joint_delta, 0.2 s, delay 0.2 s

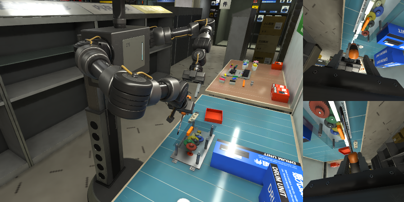R joints 87 37 -104 122 -32 -3 -102, 431 -37 208, 0 71 -71, -100 0 0, 27. L joints 105 33 -112 125 -29 1 -88, 430 28 278, 0 -67 -74, 100 0 0, 62. Torso joints 803. Base. Camera 620 -818 661, -38 81 -45, 90 43 2

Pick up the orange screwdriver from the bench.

R499500500500500499500474 L447433482461527447486500 B500500500
